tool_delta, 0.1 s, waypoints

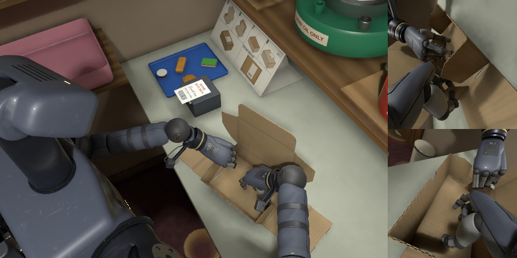R 82 1049 570, 1 100 1, -69 0 72, 41, tips 13 10 123, 14 88 124, 6 43 75, -10 40 66, -21 39 60. L 13 1030 694, 41 81 41, -72 1 69, 0, tips 17 -38 106, 19 -50 108, 7 -45 63, -10 -43 56, -22 -41 51. Base. Camera 1064, -8 78 62, 100 10 0

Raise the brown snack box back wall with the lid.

R500496514500501500497t500503500i501497500m500500500r500500500l501500499 L508500516499503501500t503482490i504517487m500500501r500501501l501501501 B500500500
